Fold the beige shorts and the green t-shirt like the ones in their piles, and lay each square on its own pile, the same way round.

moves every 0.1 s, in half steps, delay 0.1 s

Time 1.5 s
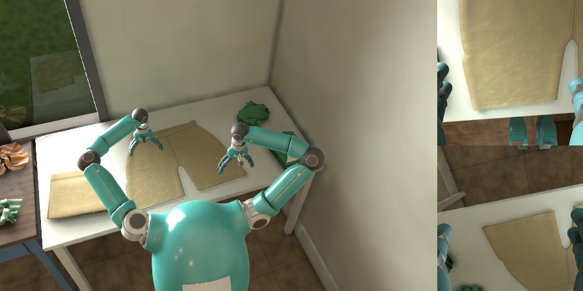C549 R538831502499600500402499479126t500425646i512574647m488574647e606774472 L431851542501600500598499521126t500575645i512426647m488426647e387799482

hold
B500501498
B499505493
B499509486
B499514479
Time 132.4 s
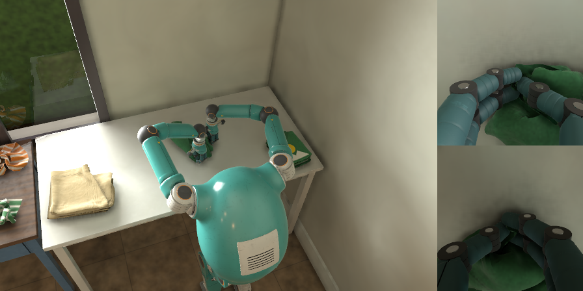C549 R510899601499600500558500419000t500492645i512499645m488504647e582827582 L495898566500600501427500569000t500515642i512504643m488504643e440807525

R502492500 L500494500
R500486500 L498490500
R500482500 L498484500i500514492m500515491
R502478500500502498500 L498480500498500500500
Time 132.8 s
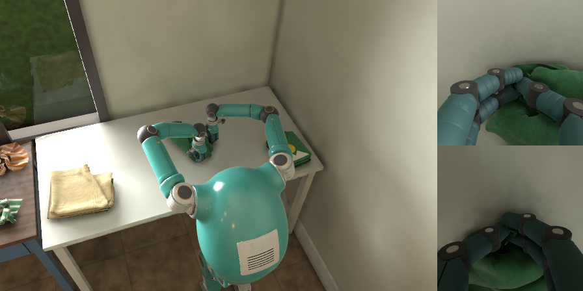C549 R510897601500600500559500419000t500492645i512499645m488504647e582826582 L495896566500600500427500569000t500514642i512505643m488503643e440807525

R504476501 L498478500t500480490
R506472501500502500500 L494474499500502500500m500516491
R510468500 L492472497500506500500
R514466498500504500500 L490470496500506500500
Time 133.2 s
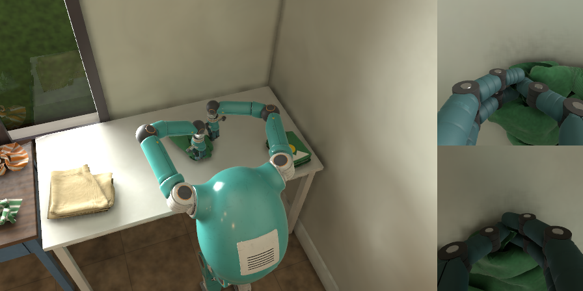C549 R512891601500600500557500418000t500492645i512499645m488504647e583823582 L494891566500600500428500569000t500514643i512507642m488504644e439804524

R519466497 L486468496500506500500i500512493
R521466497498504500500 L483468495500506500500
R525468496498504500500 L481468495498506500500t500479490
R527470496500504500500 L479470495498506502500
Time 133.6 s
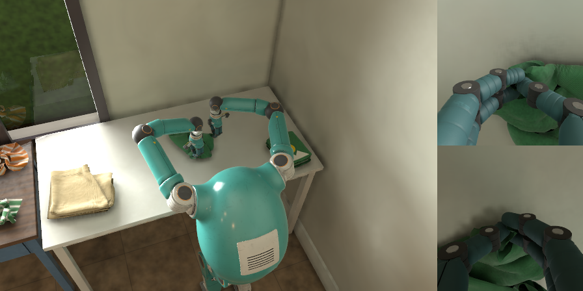C549 R516884600500600500555500417000t500492645i512499645m488504647e587819582 L491884565500600500431500573000t500515643i512507642m488504644e436801521

R529474497 L479474495500506502500
R527478496500502500500 L481478493i500513492m500517490
R525482496 L481482493500504500500t500479489
R521484495498502498500 L483486495e492486487
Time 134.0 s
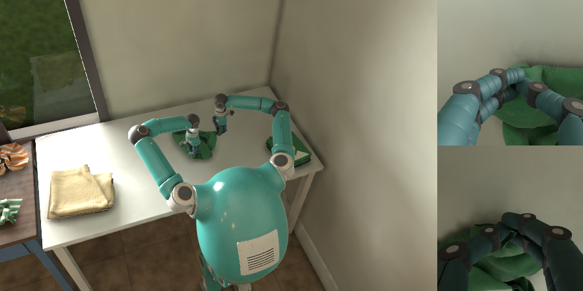C549 R522879600500600500554500416000t500492645i512499645m488504647e594816582 L486878563500600499434500575000t500514643i512507643m488503644e433798517

R519488497 L486488496500502500500e496486489
R514490498500502500500 L488490496500502500500e490494488
R512492498 L490492498500502500500
R508496499
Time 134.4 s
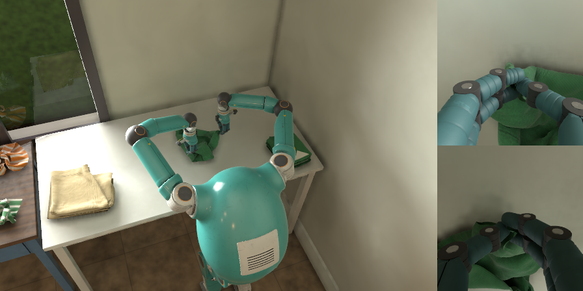C549 R526876599500600500552500415000t500492645i512499645m488504647e598814581 L483875562500600500436500577000t500514643i512507643m488504644e430796514

L498500500
hold
hold
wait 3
R498492500502502502500 L494492501502502500500
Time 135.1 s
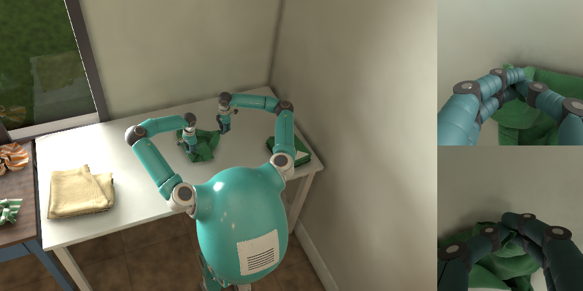C549 R526876599500600500552500415000t500492645i512499645m488504647e599814581 L483875562500600500436500577000t500514643i512507643m488504644e430796514

R498482498503502505500 L488486502504504499500
R500474498503502505500e511484496 L483482503504506499500
R500476500503504505500e511484496 L481482503504506501500
R500474500503504507500e511484496 L479478505506506501500
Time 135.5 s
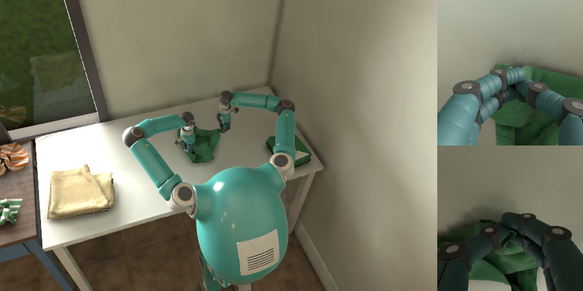C549 R526872599498600502551503414000t500492645i512499645m488504647e600813580 L480873563500600502438498579000t500514643i512507643m488504644e428795511

R500472498503504507500 L479478505506506499500
R500466500503504507500 L477472506506508499500
R498464500505504507500 L475472506506508499500
R500460498505506509500 L470468507508510499500
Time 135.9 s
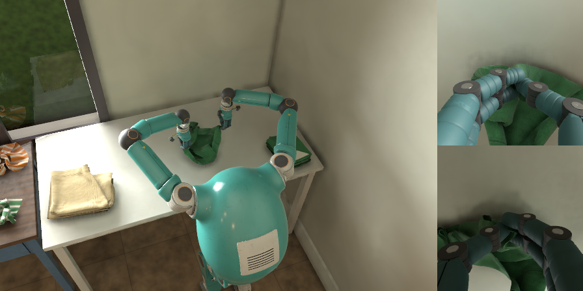C549 R526865599493600504548507413000t500492645i512499645m488504647e603810579 L475867564501600507443495582000t500514643i512507643m488504644e425794507

R500456498505506509500 L468466509510510500500
R500452498506506511500 L468460509510512500500
R500450498506506511500 L466456511510512500500
R502446500506508513500 L462452512512512500500
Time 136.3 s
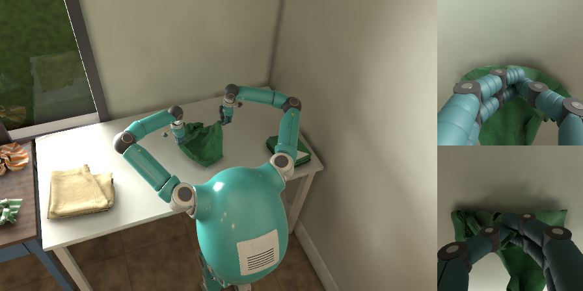C549 R526854598485598510543516411000t500492645i512499645m488504647e607805577 L467858566502599515450488586000t500513643i512511640m488503644e420792499

R502442498508508513500 L461450514512514500500t500480490i500509495e483488465
R500436498510508514500 L461444516512516500500e485490467
R500434500510508514500 L463440518514516498500e487492470
R501434504508504513500 L464438521516516499500e488492472
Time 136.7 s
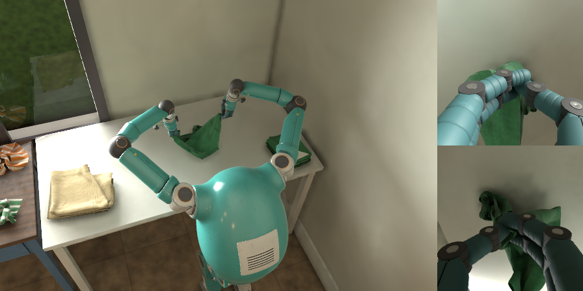C549 R525842598477596517536524410000t500492645i512499645m488504647e611802575 L460848569505597523459481589000t500512643i512513640m488503644e417790494

R503430509508500513500 L466432523516516499500t500480489
R505430517510498512500 L468430523516510499500
R504432525510496512500 L468428525516506499500
R505430535510496512500 L472424526518504499500
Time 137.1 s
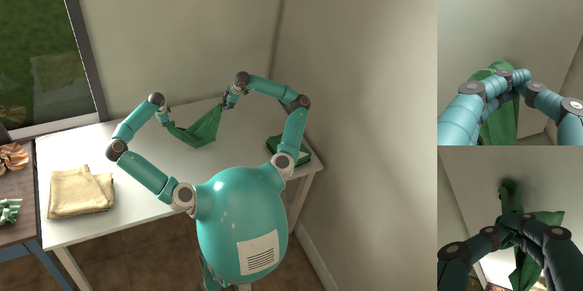C549 R526827601468592523533534412000t500492645i512499645m488504647e614797573 L453833574509594534467470590000t500512643i512513640m488503644e415789488

R504430541512496512500 L473422528519502497500
R503430543512498512500i500483490 L473422530519502497500
R501432543512498512500 L473424528516504499500
R501434545510496512500 L477424529516504499500e512484502
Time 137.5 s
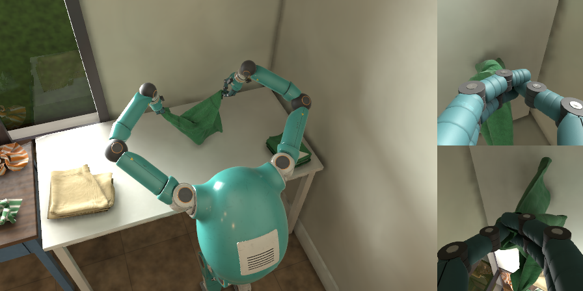C549 R526812610459586529532544416000t500492645i512499645m488504647e614795572 L447816581511588546468459586000t500512643i512513640m488503644e415787487

R499434542510496512500e488482496 L479426529518504499500e512484504
R498436538510498512500 L479430529516502499500e511488508
R497436534512498512500 L479430529516502499500e513488510
R495446532511496510500 L479438527516504499500e512490512
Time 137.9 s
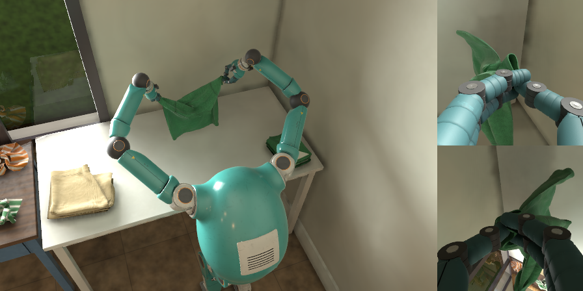C549 R526796620450579535530554421000t500492645i512498645m488504647e611790571 L442798588514581557470448580000t500512643i512513640m488503644e418783489

R496446528511496508500 L482442525516504501500e512490512
R496450526511498508500 L484444524514502500500e514490512
R496454524511498508500 L486448524512502500500e518488515
R497458522509498508500 L488454522512502502500
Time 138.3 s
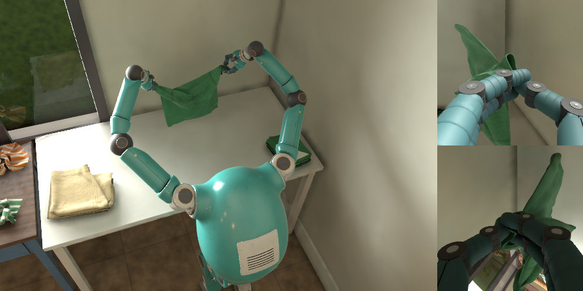C549 R525786625446574539528560425000t500492645i512498645m488504647e608788571 L438787592516575564472441576000t500512643i512513640m488503644e421782491

R497460522509498508500 L489458520512502502500
R497466520507498505500 L489462518510502502500
R497470516507498505500 L491466517510502500500
R498472514507500505500 L492470515508502499500
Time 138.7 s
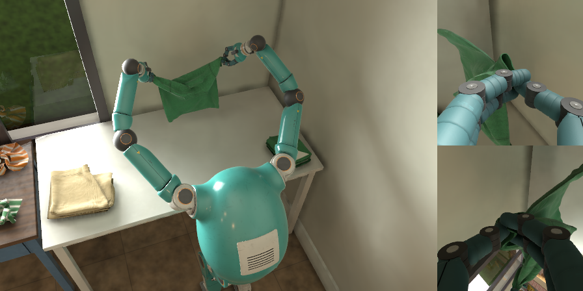C549 R524778630442569542527566429000t500492645i512497644m488504647e604786570 L436778597516570570474435571000t500512643i512513640m488503644e424780494

R498476514505500505500 L492474513508502501500
R496478512506498503500 L494476513506502501500
R498480512506498503500 L494478511506500501500
R498480510 L496480512506500501500
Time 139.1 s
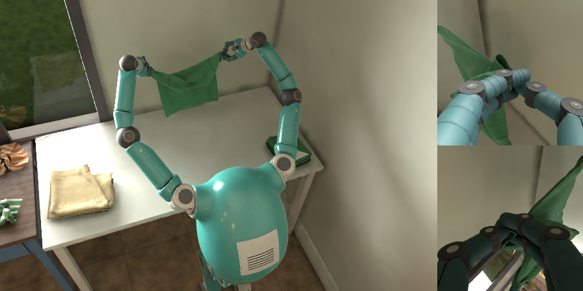C549 R523773633439566545526569433000t500492645i512497644m488504647e601784570 L434772600517566573475432568000t500512643i512513640m488503644e427778497

R498482510504500503500 L494480509506500501500
hold
hold
L500500500
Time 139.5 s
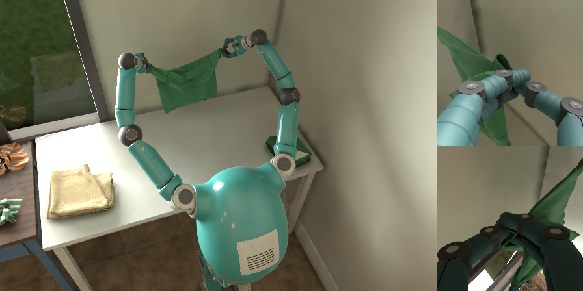C549 R523770634438564546525571434000t500492645i512497644m488504647e599783570 L434769601517564575475429566000t500512643i512513640m488503644e430778499

hold
hold
hold
hold
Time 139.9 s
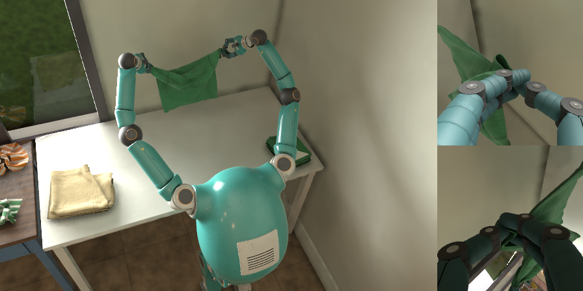C549 R523770634438564546525571434000t500492645i512497644m488504647e599783570 L434769601517564575475429566000t500512643i512513640m488503644e430778499

hold
hold
hold
hold
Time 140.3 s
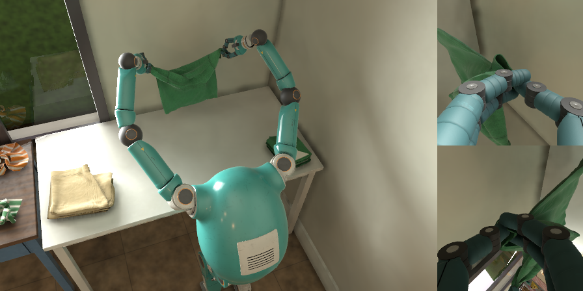C549 R523770634438564546525571434000t500492645i512497644m488504647e599783570 L434769601517564575475429566000t500512643i512513640m488503644e430778499

hold
hold
hold
hold
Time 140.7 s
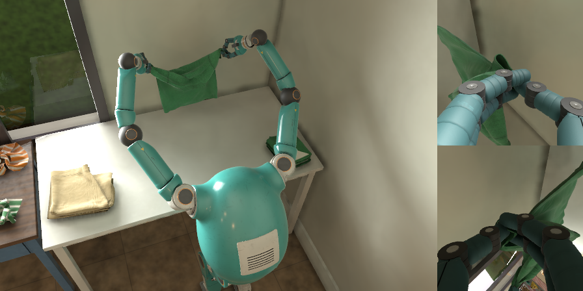C549 R523770634438564546525571434000t500492645i512497644m488504647e599783570 L434769601517564575475429566000t500512643i512513640m488503644e430778499

hold
hold
hold
hold
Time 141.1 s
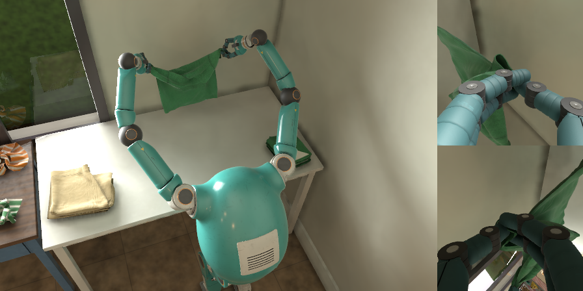C549 R523770634438564546525571434000t500492645i512497644m488504647e599783570 L434769601517564575475429566000t500512643i512513640m488503644e430778499

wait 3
R499506506 L499506506
R496512512 L496512512
R496518515 L496518514
R496518515 L494518513
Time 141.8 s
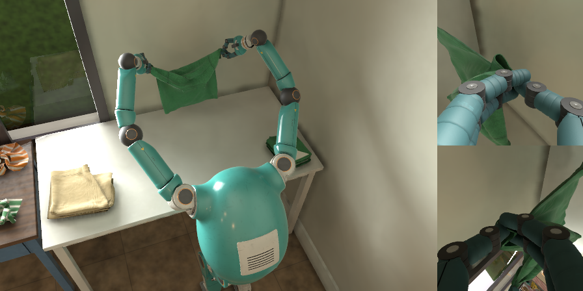C549 R523771635438564546525571434000t500492645i512497644m488504647e599784570 L433770602517564575475429566000t500512643i512513640m488503644e430778499

R496518514 L494520513
R494520513500502500500 L496520514
R494524515 L496522515
R494524515 L494524515500498502500
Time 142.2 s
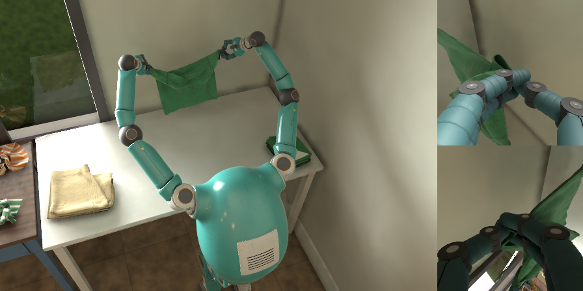C549 R522775639439564546525571434000t500492645i512497644m488504647e598786571 L432775605517564575475429566000t500512643i512513640m488503644e429780501

R494526515500500498500 L494528515
R494528515 L494530515
R493532517 L494532515
R495536517500502500500 L496534515
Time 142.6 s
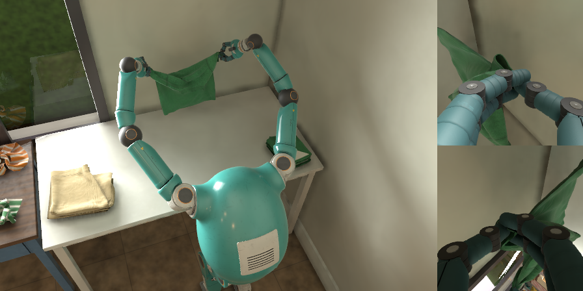C549 R520781642439565546525571434000t500492645i512497644m488504647e598788573 L431780609516564575475429566000t500512643i512513640m488503645e428783502

R495540517 L496538515500498502500
R496540515500502498500 L496542514
R496544514 L494546511
R496548512 L494548509498500502500
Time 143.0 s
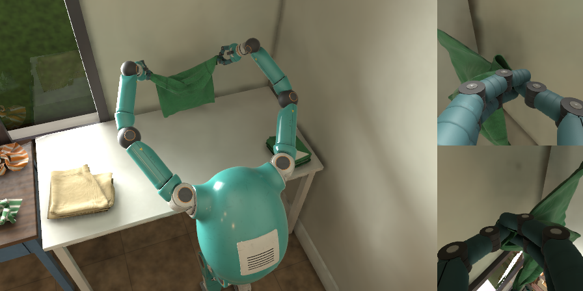C549 R519790646440565547525571434000t500492645i512497644m488504647e599792574 L430788612514565575475429566000t500512643i512513640m488503645e426786503

R497552508500502498500 L497552508498498502500
R499554506 L501554506
R500558502498502500500 L500560500498500500500
R500564498496500499500 L501564496496500499500
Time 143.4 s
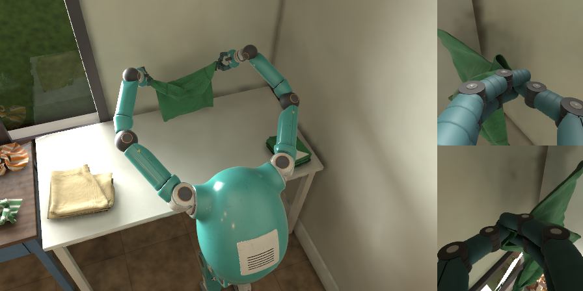C549 R518801647442566548525570434000t500492645i512497644m488504647e602798576 L429800614513566574475430566000t500512643i512513640m488503645e422791502

R501566492494500497500 L501568492494500499500e480518483
R504566488494500497500 L504566486494500497500e480514483
R507560483492500497500 L507560481492500497500
R510554473493500495500e527512496 L510554473490500498500
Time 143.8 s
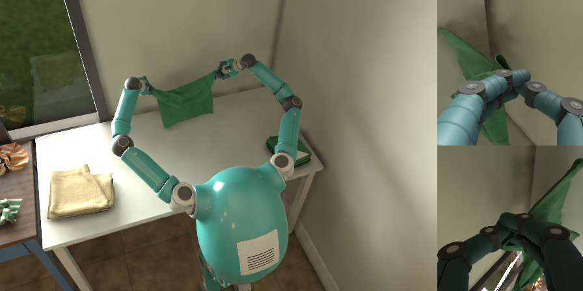C549 R519815646443568546526568431000t500492645i512497644m488504647e607804577 L429814613513568572474432569000t500512643i512513640m488503645e418795498

R515548460491502494500e534504491 L515548460490498498500
R518542450491502494500e536502490 L520540451490498498500
R514526466 L514522464
L504508486
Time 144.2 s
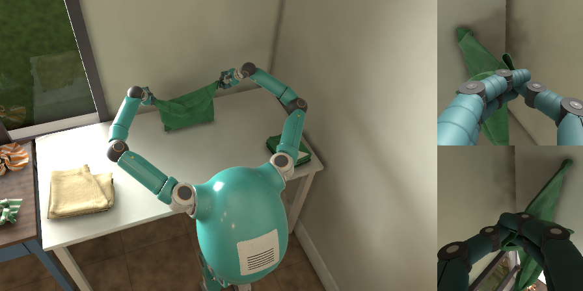C549 R522826638446573542527562427000t500492645i512497644m488504647e614806576 L433825605514573567472437573000t500512643i512513640m488503644e414796493

L500502500498500500500
hold
hold
R500498498
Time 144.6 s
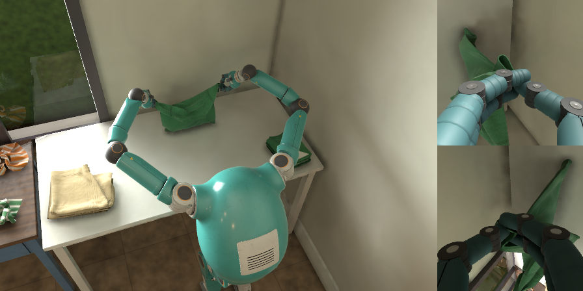C549 R522827637446573541528562426000t500492645i512497644m488504647e615806575 L433826603514574566472439574000t500512643i512513640m488503644e413796492

hold
R500502498 L500502498
R508514477496502497500 L510514477496500499500
R518530452493502495500 L518530450492498499500
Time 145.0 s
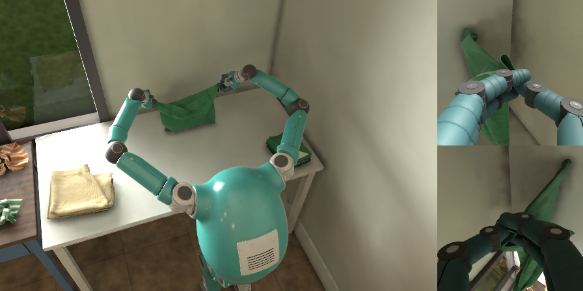C549 R522827636446573541528562426000t500492645i512497644m488504647e615806575 L433826603514574566472439574000t500512643i512513640m488503644e413796491

R522538441491502494500 L522536439490498498500
R521538443491502494500 L521538443488498498500
R521538445489502494500 L521538447488500498500
R519538446489500494500 L519538446488500498500
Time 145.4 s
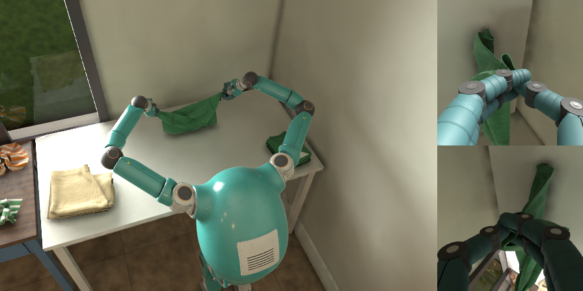C549 R526834625450578538529556423000t500492645i512497644m488504647e622807572 L438833591513578561470444577000t500512643i512513640m488503644e410797484

R519534446491500494500 L519534446488500498500
R518532448491500494500 L518532448488500498500e494496475
R518530450491500494500 L518530448490498498500
R518528452491502494500 L520524453490498498500
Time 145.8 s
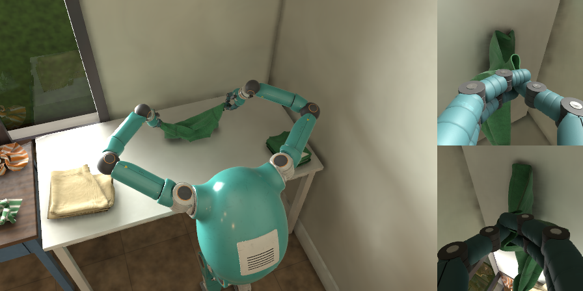C549 R531842613453582532531549419000t500492645i512497644m488504647e628807570 L442841580514582555470451582000t500512643i512513640m488503644e407797478

R517524454491502494500 L517524454490500498500
R517520456491500494500e514492488 L515522456490500498500
R515520458491500494500 L515520458490500498500
R515518460491500494500 L516516460490500498500
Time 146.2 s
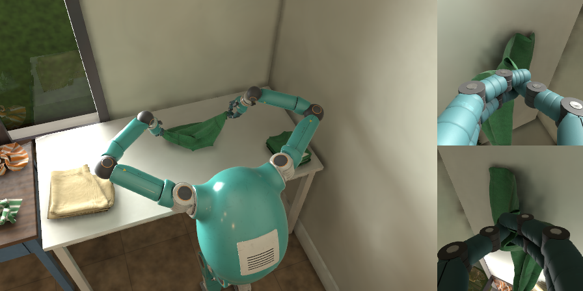C549 R535847603457586527532543415000t500492645i512497644m488504647e632807567 L445847570514586549468457584000t500512643i512513640m488503644e406798473

R514516464493500495500 L514516464490500498500
R512514465492500497500 L514514466490500496500
R511512469492500497500 L511512467492500497500
R511512471493500495500 L511510469492500499500
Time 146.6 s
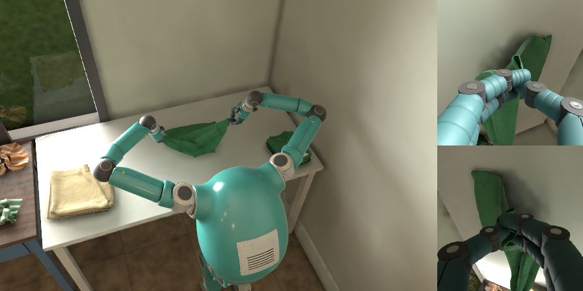C549 R538851595460589522533537413000t500493645i512497644m488504647e634806565 L449850561516589543467463587000t500512643i512513640m488503644e405798470

R508510473495500495500 L510510473492500499500
R508510473494500497500 L510508477494500499500
R510508477 L508508477496500499500
R509508479496500497500 L507508479496500499500
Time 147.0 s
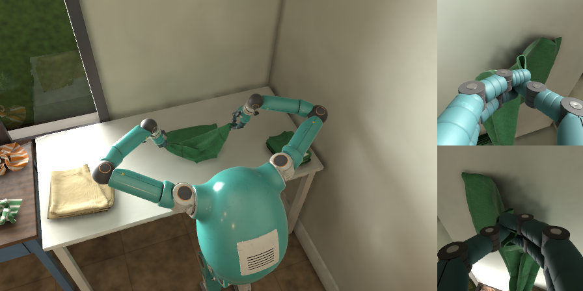C549 R540853589462591518534532411000t500493645i512497644m488504647e636806564 L451852555517591539467468589000t500512643i512513640m488503644e405799467

R507506481496502497500 L507506481494500499500
R505506483494500497500 L507506483494500499500
R505504483 L507504483496500499500
R504504485496500497500 L507504483496500499500
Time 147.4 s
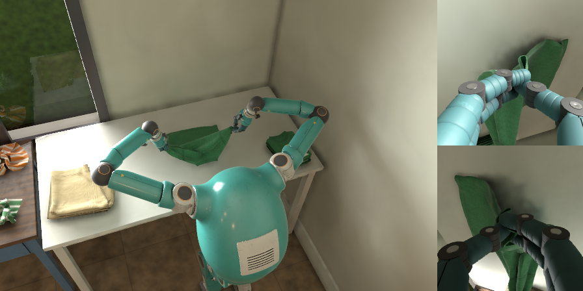C549 R542855584464592516534529410000t500493645i512497644m488504647e637806564 L452854551517592536467471590000t500512643i512513640m488503644e405799466

R504502488 L504502488
hold
hold
hold
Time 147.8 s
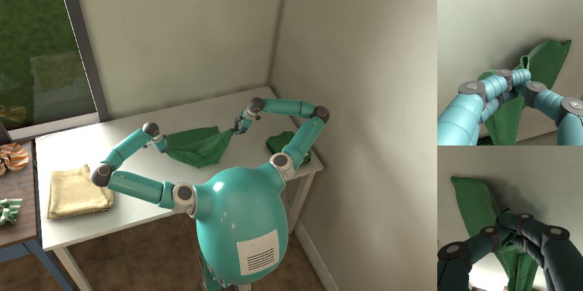C549 R542856582465593514534527410000t500493645i512497644m488504647e637806563 L453855549517592534467473590000t500512643i512513640m488503644e404799465

hold
hold
hold
hold
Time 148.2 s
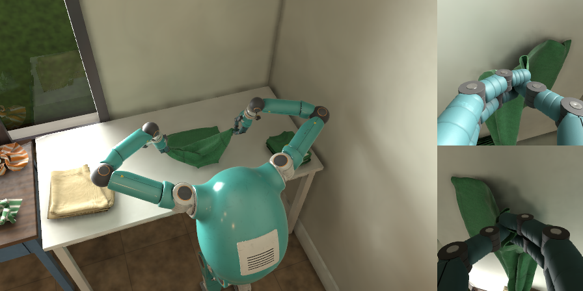C549 R542856582465593514534527410000t500493645i512497644m488504647e637806563 L453855549517592534467473590000t500512643i512513640m488503644e404799465

hold
hold
R500502500 L500502500
R500508502 L500506502e502494500
R500514502 L500512502
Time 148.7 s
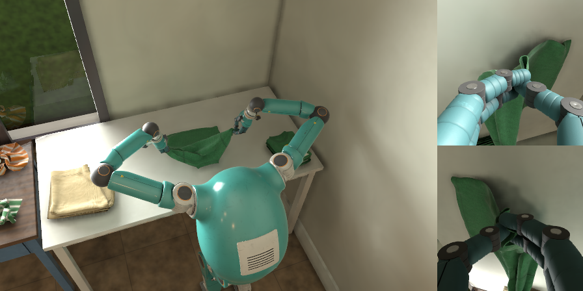C549 R542856582465593514534527410000t500493645i512497644m488504647e637806563 L453855549517592534467473590000t500512643i512513640m488503644e404799465

R499518504498500500500 L500518502498498500500
R499522504496500499500 L498526502496498499500
R499530504496500499500 L497532504496500499500
R499538504496502499500 L499538504494500497500
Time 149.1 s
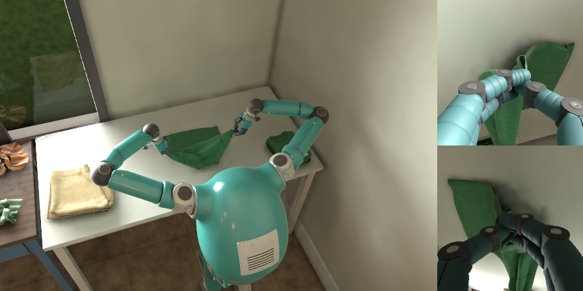C549 R542859583465593513534526410000t500493644i512497644m488504647e637808564 L453859549517593533466474590000t500512643i512513640m488503644e405799466

R499544504494502497500e495508507 L500542502494500497500
R500546502494500497500 L498546500494500499500
R500548500494500497500 L500548500494500499500
R500548498495500495500 L502548498492498501500
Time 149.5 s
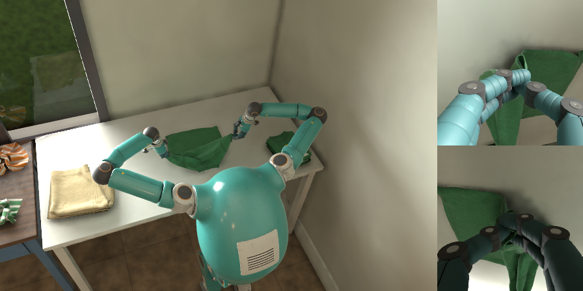C549 R542869583467594510534522409000t500493644i512497644m488504647e636810565 L453868550518594529466479591000t500512643i512513640m488503644e404801469

R502544498495500495500 L503544496494498501500
R503540496495502495500 L503540494494500501500
R501534494497502495500 L501534494494500501500
R501526494499500496500 L501526494
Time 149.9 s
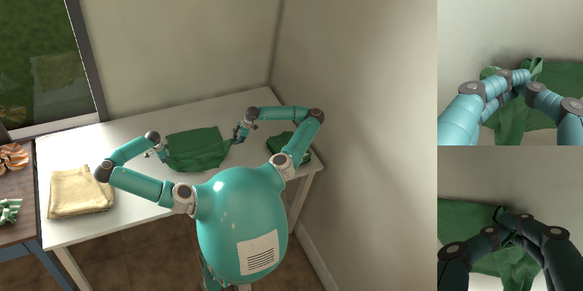C549 R543878582470595506534516408000t500493644i512497644m488504647e634814568 L453877549518595524465483592000t500512643i512513640m488503644e404804473

R501520496498500498500 L503520494498500500500
R501514496498500500500 L503514496498500500500
R500508498 L500508500498500500500
hold
